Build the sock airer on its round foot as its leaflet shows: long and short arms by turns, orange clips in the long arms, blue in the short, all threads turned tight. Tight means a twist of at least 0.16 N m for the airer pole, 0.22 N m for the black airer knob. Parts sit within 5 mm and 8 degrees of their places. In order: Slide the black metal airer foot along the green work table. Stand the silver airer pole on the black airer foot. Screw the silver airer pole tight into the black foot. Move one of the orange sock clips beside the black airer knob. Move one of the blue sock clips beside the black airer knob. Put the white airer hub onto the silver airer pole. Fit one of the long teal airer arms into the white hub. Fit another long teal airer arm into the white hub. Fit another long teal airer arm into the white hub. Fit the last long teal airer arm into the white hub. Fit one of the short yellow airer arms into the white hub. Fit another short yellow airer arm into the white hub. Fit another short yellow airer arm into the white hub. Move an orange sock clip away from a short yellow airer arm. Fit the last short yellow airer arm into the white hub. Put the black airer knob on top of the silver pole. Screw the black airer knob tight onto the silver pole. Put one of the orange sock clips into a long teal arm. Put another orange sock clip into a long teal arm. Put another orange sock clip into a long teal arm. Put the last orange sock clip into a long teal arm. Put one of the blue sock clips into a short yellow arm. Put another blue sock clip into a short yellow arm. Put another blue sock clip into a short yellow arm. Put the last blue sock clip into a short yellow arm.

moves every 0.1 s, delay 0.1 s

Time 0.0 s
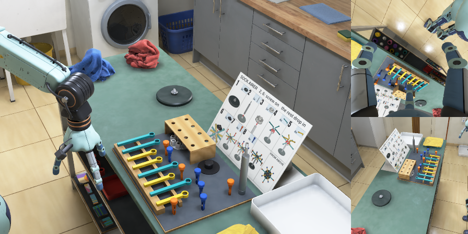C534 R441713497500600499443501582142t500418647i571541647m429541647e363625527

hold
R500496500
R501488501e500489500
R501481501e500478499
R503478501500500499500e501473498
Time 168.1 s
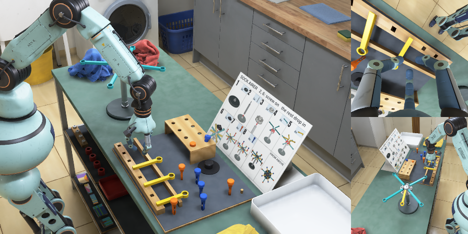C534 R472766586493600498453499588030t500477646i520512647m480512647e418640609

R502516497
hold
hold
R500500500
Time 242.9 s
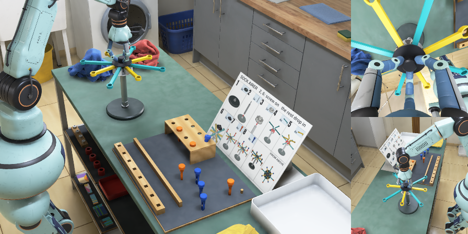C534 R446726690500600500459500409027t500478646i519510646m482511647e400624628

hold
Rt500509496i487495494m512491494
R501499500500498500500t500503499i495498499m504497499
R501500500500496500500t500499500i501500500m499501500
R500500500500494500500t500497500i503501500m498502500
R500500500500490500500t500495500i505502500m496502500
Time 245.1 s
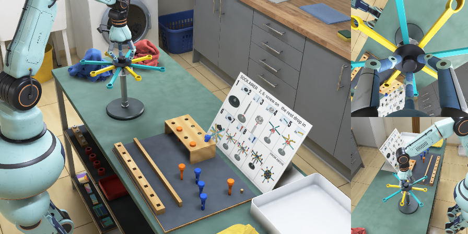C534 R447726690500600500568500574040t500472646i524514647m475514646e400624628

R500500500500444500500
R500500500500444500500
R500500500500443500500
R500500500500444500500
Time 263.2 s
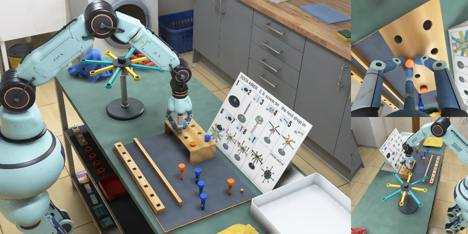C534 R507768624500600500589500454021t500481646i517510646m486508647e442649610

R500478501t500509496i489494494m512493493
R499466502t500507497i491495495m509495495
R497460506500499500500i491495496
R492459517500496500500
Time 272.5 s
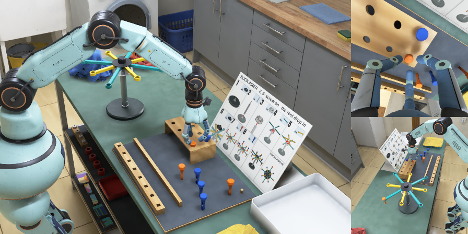C534 R519763600500600500539500408036t500474647i522513647m477513647e447653598

R500511500
R500506500
R500503500
hold
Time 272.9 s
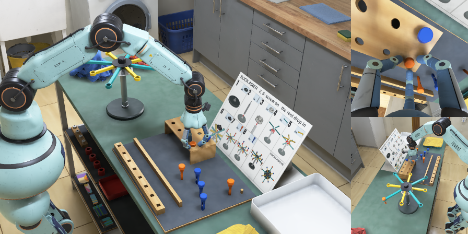C534 R519768600500600499539499408036t500474647i522513647m477513647e448655598

hold
Rt500506500i495497500m505498500
hold
Rt500506500m505497500
R499502500500500501500t500506500i494496500m505497500
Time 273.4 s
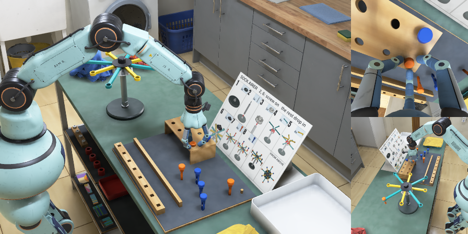C534 R519768600501600499539499408030t500478647i521513647m480512647e448655598

Rt500501500i494496499m504497500
Ri494496499m505497500
Rt500500499i493495499m505497500
Ri494496499m500500499
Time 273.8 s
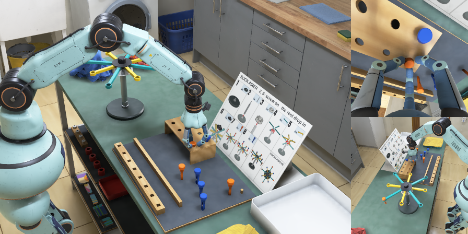C534 R519768600501600499539499408023t500480647i518511647m484509647e448655598

Rt500503499i498499499m502498499
Rt500508497i493496496m507496496
R499500500t500511495i489494493m513492493
R499490500t500513494i486492492m515491491
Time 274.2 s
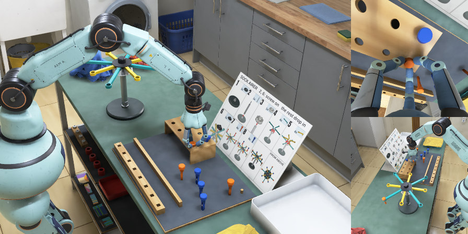C534 R519768600500600499539499408020t500480647i515509647m485509647e448655598

R499477500t500512495m514491492
R497466502
R493461506500499500500
R482461516500494500500
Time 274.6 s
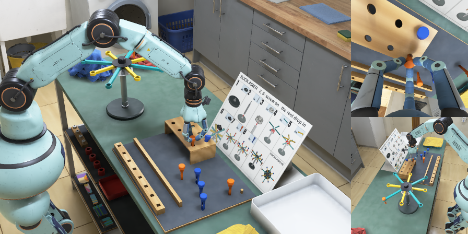C534 R519759600500600499539499408018t500482646i515509646m486508646e445650598

R471466526500489500500
R463468533500487500500
R461470535500487501500
R460471535500488501500
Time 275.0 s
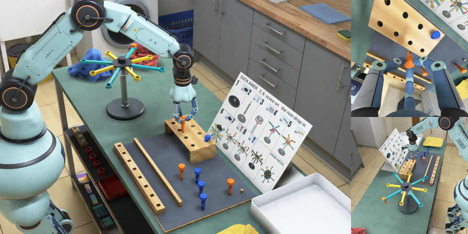C534 R507744610501600499551499414018t500482647i515509646m486508646e432636602

R460471535500488501500
R460470535500487501500
R459470536501487501500
R459471536501487501500
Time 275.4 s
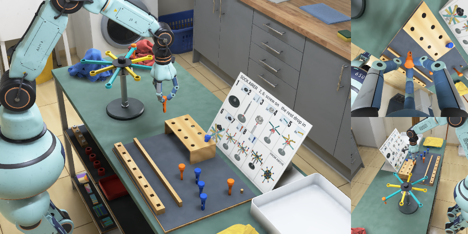C534 R490731625501600499566498425018t500482647i515509646m486508646e416625606

R459471536500487501500
R459472536500487501500
R458474537501487501500
R457478537500487501500
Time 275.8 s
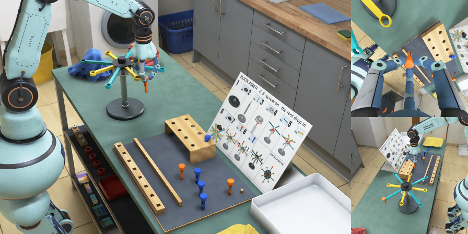C534 R472718641502600499579498439018t500482647i515509646m486508646e400618607

R457481538500487501500
R456485539501487501500
R454488540501487501500
R455490540500488501500
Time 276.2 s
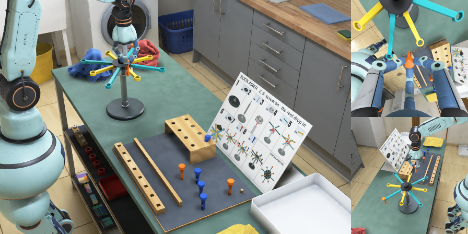C534 R453709657502600500590498456018t500482647i515509646m486508646e389614606

R455492540500488502500
R454495541501486502500
R454499541501485501500
R454503540500486501500
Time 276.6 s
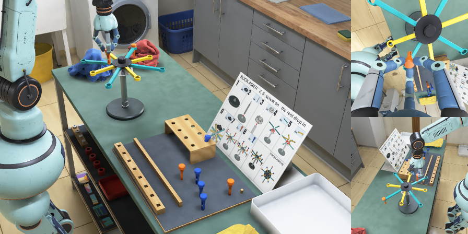C534 R433706674501600500597499475018t500482647i515509646m486508646e385614608

R454506540500488501500
R455507540501489501500
R458508537501489501500
R468511528501491501500
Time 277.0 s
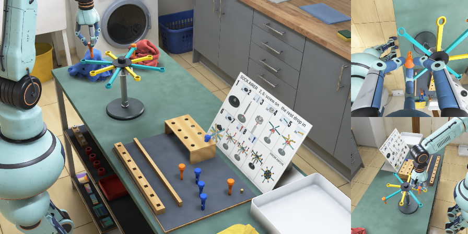C534 R413708691501600499600499493018t500482647i515509646m486508646e383615615

R480513518501494501500
R491509509
hold
hold
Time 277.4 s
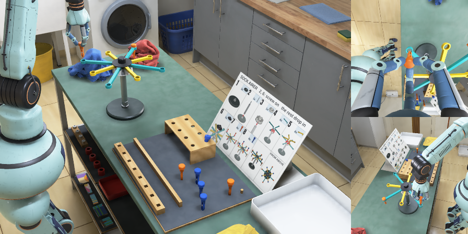C534 R404712700501600500600499503018t500482647i515509646m486508646e383617622

hold
hold
R500503501498500501500
R501507502495500501500
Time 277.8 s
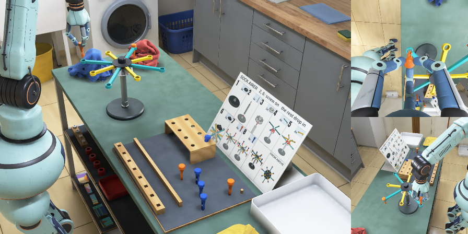C534 R404712700501600500600499503018t500482647i515509646m486508646e383617622

R501510502
R500511501
R500513499
R500516499
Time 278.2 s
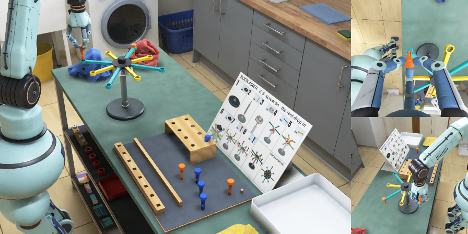C534 R404716700500600496600500503018t500482647i515509646m486508646e384619626

R500517500
R500517501
R500516500
R500513499
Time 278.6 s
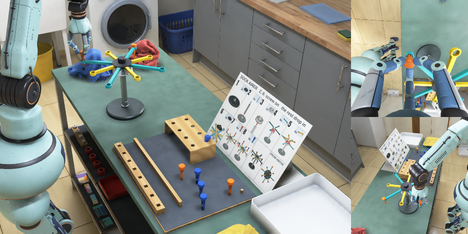C534 R404723700500600496600500503018t500482647i515509646m486508646e385620628

R500511500
R500510500
R500506500
hold
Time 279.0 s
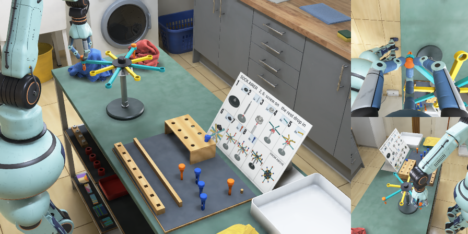C534 R404728700500600496600500503018t500482647i514509646m486508646e385621631

hold
Rt500509496i491494495m510493495
Rt500503499i497498499m503498499
Rt500499500i501501500m499501500
R500499500t500497500i503501500m497501500
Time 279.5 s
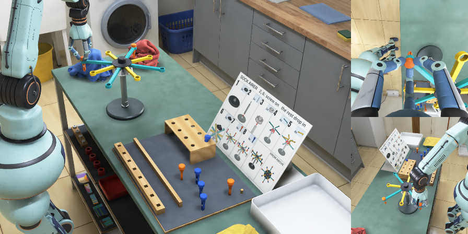C534 R404729700500600496600500503019t500481647i515509646m486509646e385621631

R501489499t500495500i504502500m496502500
R504479495500501500500t500492500i507503500m492504500
R515479481500507500500t500495500i505503500m494503500
R527484467500514500500
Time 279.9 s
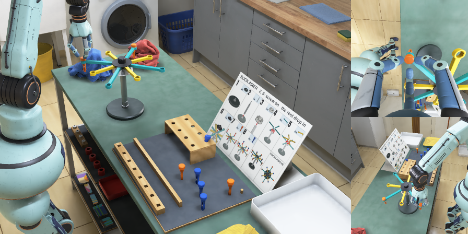C534 R405724699500600496600500502029t500476647i519511646m482511647e385620628

R534491459500518499500
R537497455500519499500
R537500454500519499500
R538502453500519499500
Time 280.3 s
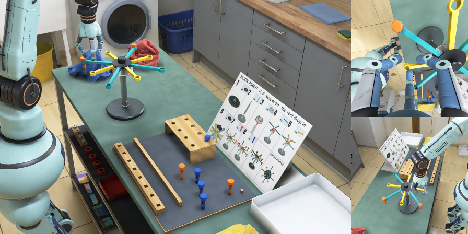C534 R418720683499600497598500478036t500473647i522513646m478513647e385616616

R539503453499519499500
R539505453499520499500
R538506454499520499500
R538506454499519498500
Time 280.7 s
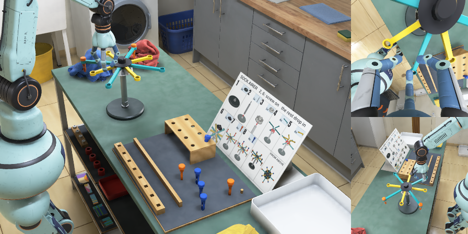C534 R435721662499600498587500450036t500473647i522513646m478513647e386614607

R538508454499519498500
R538511454500519499500
R538515454500520499500
R537518455499520499500
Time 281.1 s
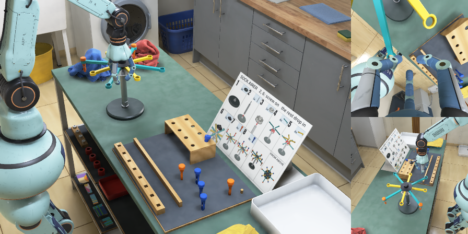C534 R452725642499600499569500427036t500473647i522513646m478513647e390614604

R537520456499519499500
R537521456499519499500
R537521456499519498500
R537522455499519498500
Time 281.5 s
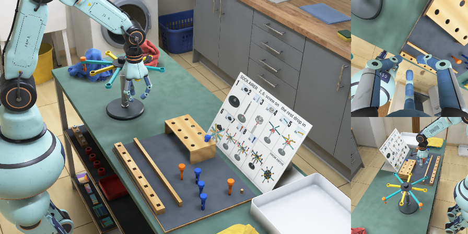C534 R467733623499600499545500411036t500473647i522513646m478513647e401618603

R537522456499519499500
R537522456499520499500
R537522456500520499500
R537522456500519499500
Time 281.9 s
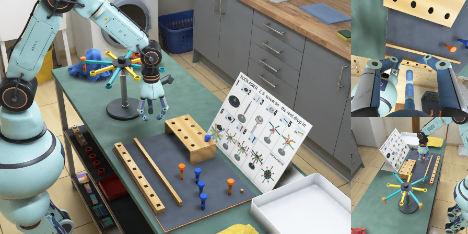C534 R483742603499600499517499401036t500473647i522513646m478513647e416624599

R537522456499519499500
R536522457499519499500
R535523458500519499500
R533524461500517499500
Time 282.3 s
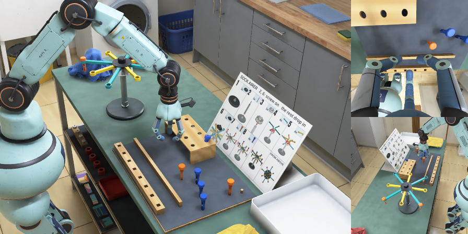C534 R499751584499600500488500401036t500473647i522513646m478513647e431635591

R523525472500512499500
R513524485499507499500
R506515494
hold
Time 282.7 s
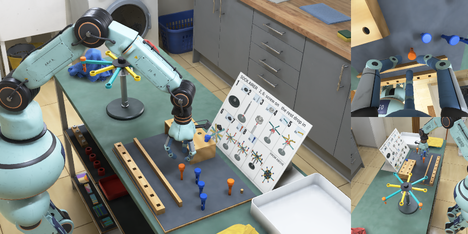C534 R509761572499600500469500405036t500473647i522513646m478513647e441646584

hold
hold
hold
R498508499501500500500
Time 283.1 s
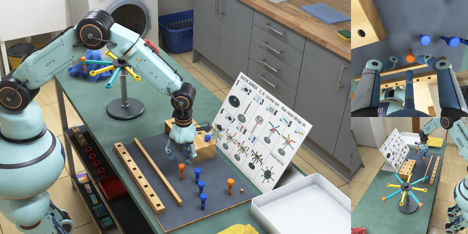C534 R509763571500600500469500405036t500473647i522513646m478513647e442647584

R496516497
R497518497
R498516499
R500511500
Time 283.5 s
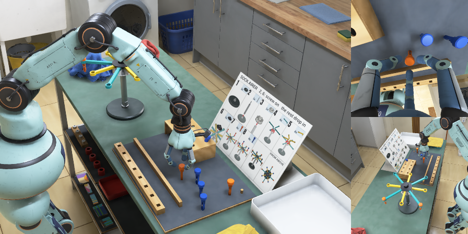C534 R508769570500600501469500405036t500473647i522513646m478513647e443649583

R500507500
hold
hold
hold
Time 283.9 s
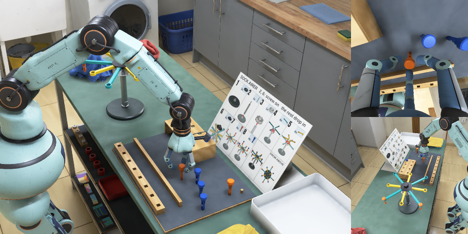C534 R508771570500600501469500405036t500473647i522513646m478513647e445651583

R500500500500501500500t500506500i496497500m504498500
hold
Rt500506500m504498500
Rt500506500i496498500m504497500
Rt500506500i496498500m504497500
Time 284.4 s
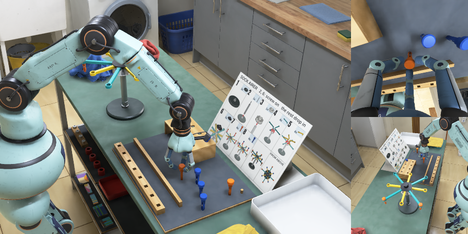C534 R508771570500600501468500405027t500479647i519511646m481511647e445651583

Rt500506500i496498500m504497500
Rt500500499i501500500m505498500
Rt500504498i496497498m504498498
Rt500508496i490494495m509495495
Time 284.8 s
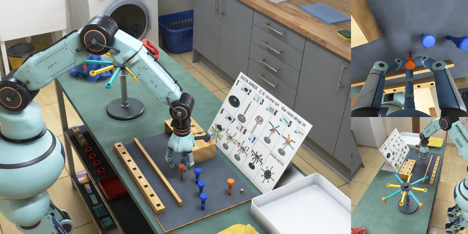C534 R508771570500600501468500405021t500483648i517511647m484509647e445651583

Rt500510496i488493494
hold
hold
Ri490493495m509495495
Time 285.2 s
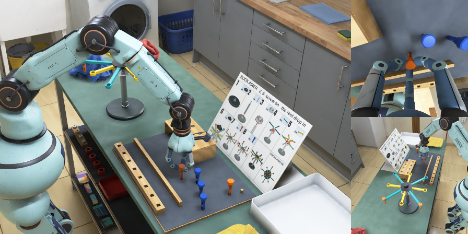C534 R508771570500600501468500405019t500484647i516510646m485509646e445651583

hold
hold
R500487501
R499474504500499500500
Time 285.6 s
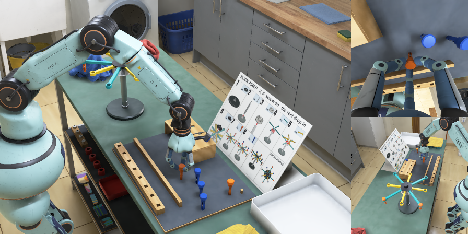C534 R508771570500600501468500405019t500484647i516510646m485509646e445651583

R497467516500496500500
R495466530500494500500
R492468543500491500500
R491470551500489501500t500509496i489492494m509494495
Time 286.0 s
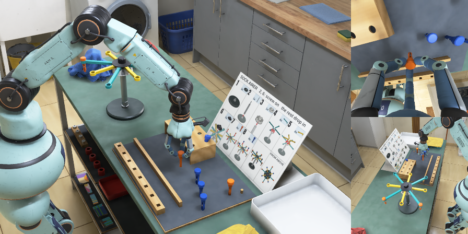C534 R507758577500600500473501404019t500484647i516510646m485509646e439642587

R490472554500489501500
R490472556500489501500i488492494m510494495
R490473555500488501500t500511495i487491493m512493494
R490472556501488500500i486491493
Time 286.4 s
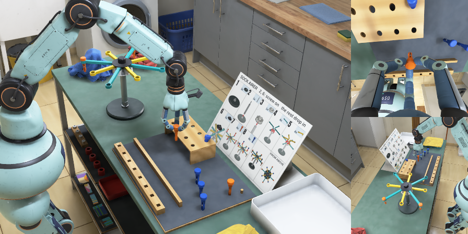C534 R503745600500600500489500401019t500484647i516510646m485508646e430634598

R490472555501489500500
R490473555501489501500
R490473556501488501500
R491472556501488500500
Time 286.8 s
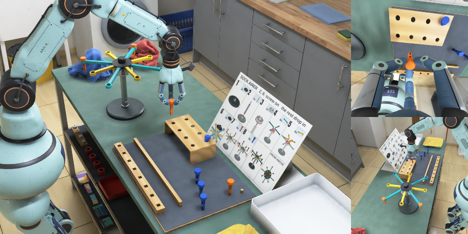C534 R498733625500600500507500400018t500484647i516510646m485508646e423630607

R491472554500489500500
R490473554500489501500
R490474555501489501500
R490475556501490500500
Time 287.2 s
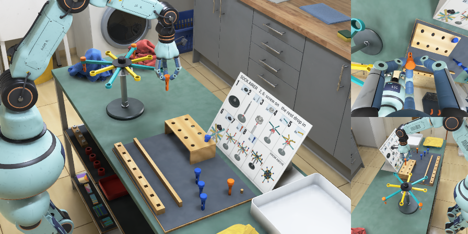C534 R494721649500600499524499403018t500484647i516510646m485508646e419629616

R490478556501489500500
R490484554501488500500
R493496542500491500500
R496505527500495501500
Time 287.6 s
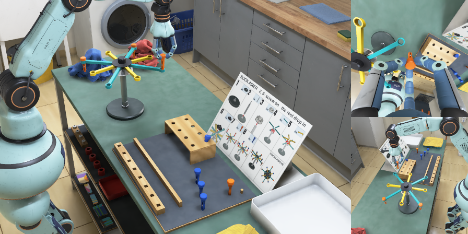C534 R489711673500600500540500409018t500484647i516510646m485508646e419633625

R498506512501498501500t500510496i489491494m510494495
R499502503501499500500t500508496i491492495m508495496
hold
R500500500i490493495
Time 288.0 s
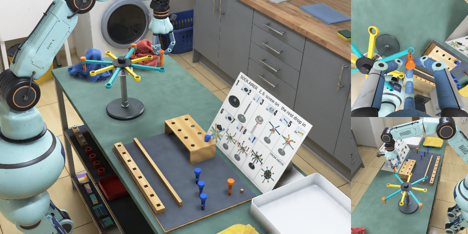C534 R488713681499600500545500411019t500484647i516510646m485508646e420636629

hold
hold
hold
R501502500
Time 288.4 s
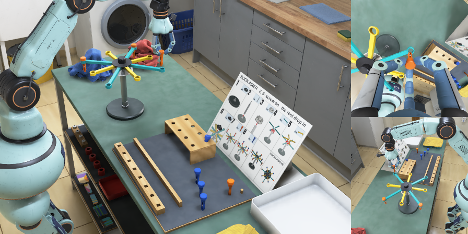C534 R488713681500600500545500411019t500484647i516510646m485508646e420636629

R502504500499500499500
R502505500499500498500
R501506501
R501508500
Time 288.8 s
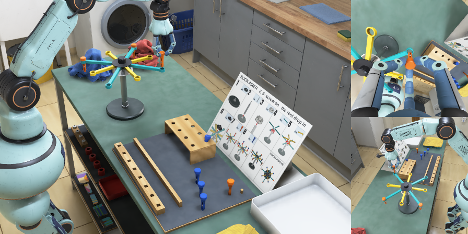C534 R489715681501600499545499411019t500484647i516510646m485508646e420636630

R501510500
R501513500
R500516500
R500518500
